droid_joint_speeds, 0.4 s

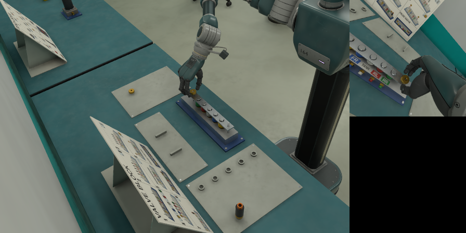R joints 115 78 -125 132 -125 57 -122, 452 -240 896, -1 -1 -100, 100 10 -1, 31, tips 15 24 124, 23 70 126, 7 70 125, -10 40 66, -21 39 59. Torso joints 628. Base. Camera 957 577 1733, -31 -63 -71, -84 54 -11

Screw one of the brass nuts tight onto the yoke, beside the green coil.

[0.01, 0.10, 0.02, -0.18, 0.60, -0.34, -1.17, 0.67, 0.000, 0.000, 0.000, 0.000, 0.000, 0.000, 0.000, 0.000, 0.000, 0.000, 0.000, 0.000, 0.000, 0.000, 0.000, 0.000, 0.000, 0.000, 0.000]
